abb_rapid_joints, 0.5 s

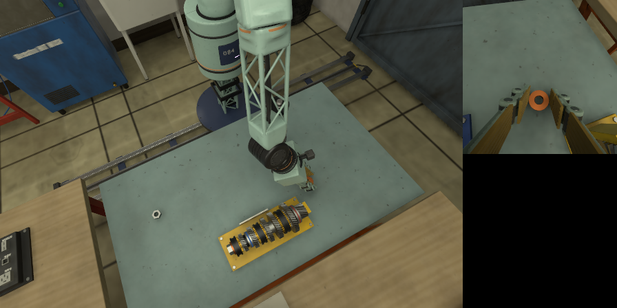R joints 14 58 102 69 34 37, 856 -30 772, 22 48 -85, 91 -42 0, 44. Torso joints 153. Camera 1006 -376 1618, -42 14 -90, 45 89 -7
MoveAbsJ [14.4,58.0,102.3,69.4,33.9,36.6], vmax, fine, tool0;
g_MoveTo 43.5;
Set_torso [152.8];

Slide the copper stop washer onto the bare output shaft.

MoveAbsJ [14.4,57.1,102.7,68.7,34.1,37.5], vmax, fine, tool0;
g_MoveTo 32.1;
